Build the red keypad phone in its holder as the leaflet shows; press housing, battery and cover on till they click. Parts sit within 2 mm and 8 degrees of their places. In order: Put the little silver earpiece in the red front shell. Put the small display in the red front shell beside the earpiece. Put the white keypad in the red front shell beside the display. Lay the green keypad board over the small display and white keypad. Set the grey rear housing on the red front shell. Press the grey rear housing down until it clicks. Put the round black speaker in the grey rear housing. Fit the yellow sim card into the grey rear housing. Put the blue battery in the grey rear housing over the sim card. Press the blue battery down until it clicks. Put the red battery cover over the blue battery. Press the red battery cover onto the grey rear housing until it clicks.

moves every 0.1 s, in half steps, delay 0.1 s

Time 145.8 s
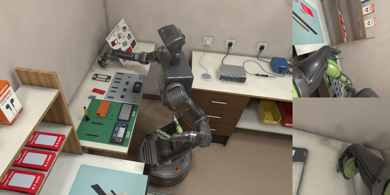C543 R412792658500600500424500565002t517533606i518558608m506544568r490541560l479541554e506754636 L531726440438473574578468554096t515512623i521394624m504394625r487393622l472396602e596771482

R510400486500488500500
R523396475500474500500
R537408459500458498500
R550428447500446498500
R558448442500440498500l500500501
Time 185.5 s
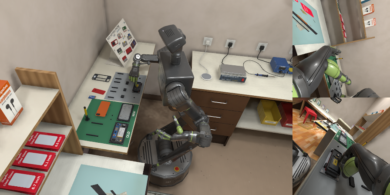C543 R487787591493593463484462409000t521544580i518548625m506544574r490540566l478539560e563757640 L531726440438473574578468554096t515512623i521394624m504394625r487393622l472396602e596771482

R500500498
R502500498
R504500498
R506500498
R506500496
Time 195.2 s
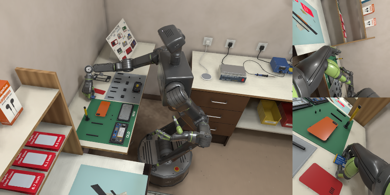C543 R403794560510599498481500402017t517524607i517568608m506544570r490540562l479539556e472745598 L531726440438473574578468554096t515512623i521394624m504394625r487393622l472396602e596771482

Rm500500497r500500497l500500498
R500496500m500500497r500500497l500500498
R500490500
R502474502500502500500m500500497r500501498l500501498
R506456504500504502500
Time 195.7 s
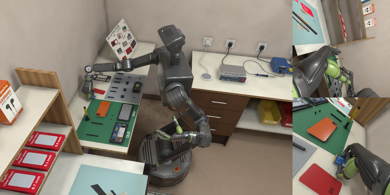C543 R403793560510599498481500402017t517524607i517568608m506544566r491540558l479540553e472745599 L531726440438473574578468554096t515512623i521394624m504394625r487393622l472396602e596771482

R514452510502508510500
R525456521501514518500m500501498r499501499l500501499
R535462527501518524500
R543470533499524532500
R551478536497528538500r500501499l500501499
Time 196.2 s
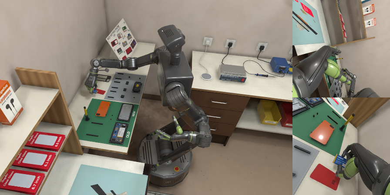C543 R408781565494600499468497405018t517524607i517568608m506545563r490542557l478541551e481751612 L531726440438473574578468554096t515512623i521394624m504394625r487393622l472396602e596771482

R555484540495530542500
R557484542493530544500
R555484540489528542500
R551486536487526540500
R539490529491520532500
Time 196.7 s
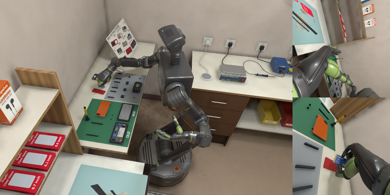C543 R422777577456590500448474419018t517524607i517568608m506545563r490542556l478542551e512762632 L531726440438473574578468554096t515512623i521394624m504394625r487393622l472396602e596771482

R525492521493514522500
R512496510496508512500
hold
hold
hold
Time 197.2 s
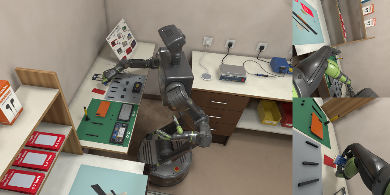C543 R427775581443582500445462425018t517524607i517568608m506545563r490542556l478542551e528766635 L531726440438473574578468554096t515512623i521394624m504394625r487393622l472396602e596771482

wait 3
R496502498
hold
hold
R498500498
hold
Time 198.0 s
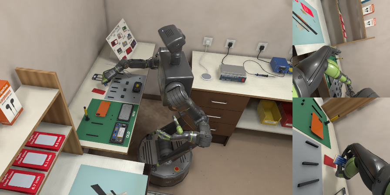C543 R426775581443582501445463425018t517524607i517568608m506545563r490542556l478542551e528766635 L531726440438473574578468554096t515512623i521394624m504394625r487393622l472396602e596771482

B499502500
B495510500
B488522499
B480535498
B476544498
B474548498
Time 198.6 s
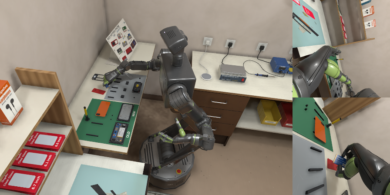C543 R431776574444583500445463425018t517524607i517568608m506545563r490542556l478542551e533766626 L535726433438473574578468554096t515512623i521394624m504394625r487393622l472396602e601771473

B475545498
B479538498
R494504510 B486526499
B494512499
hold
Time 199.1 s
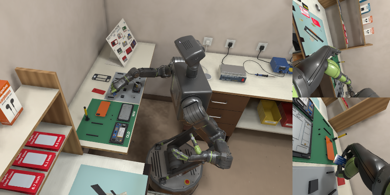C543 R447775551443582502445463425018t517524607i517568608m506545563r490542556l478542551e548766605 L550726409439472574579468553096t515512623i521394624m504394625r487393622l472396602e615771452

hold
hold
hold
hold
hold
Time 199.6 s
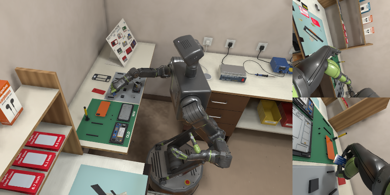C543 R446776553443582501445463426018t517524607i517568608m506545563r490542556l478542551e548766605 L549726411439473574579468553096t515512623i521394624m504394625r487393622l472396602e614771452

hold
hold
R510502510494506496500
R523502523488514490500
R539504537482524483500
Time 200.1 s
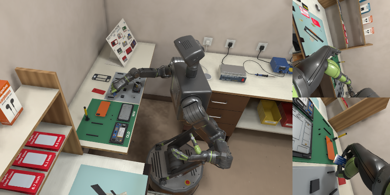C543 R447776553444583501443462427018t517524607i517568608m506545563r490542556l478542551e550766605 L549726410439473574579468553096t515512623i521394624m504394625r487393622l472396602e615771451

R551506549479532479500t500508496r500501500
R560508556477536475500
R562508560477538473500
R562510560479542471500e564508484
R562510560481542471500e557508480
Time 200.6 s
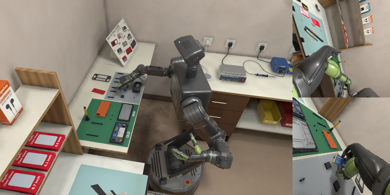C543 R463778567461592497418464456018t517524607i517568608m506545563r490543556l478542551e566767605 L550726410439473574579468553096t515512623i521394624m504394625r487393622l472396602e615771451

R562510562483544471500
R562510562485544472500
R560510558487542472500
R554512554489540472500
R545516545493532476500
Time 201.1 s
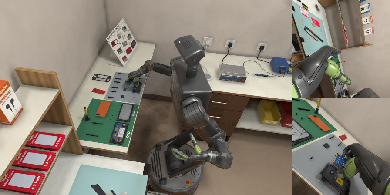C543 R481781584484598492401484499018t517524607i517568608m506545563r490543556l478542551e580767600 L550726410439473574579468553096t515512623i521394624m504394625r487393622l472396602e615771451

R535518535497524482500
R521518521498516488500
R510516510498510492500
R502512504
R500506500
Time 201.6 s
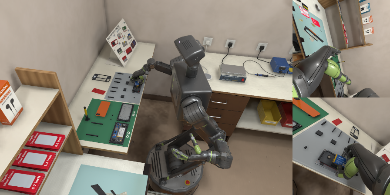C543 R491786592498599489402500521018t517524607i517568608m506545563r490543556l478542551e585767599 L550726410439473574579468553096t515512623i521394624m504394625r487393622l472396602e615771451

R498502498
R498502498
hold
hold
hold
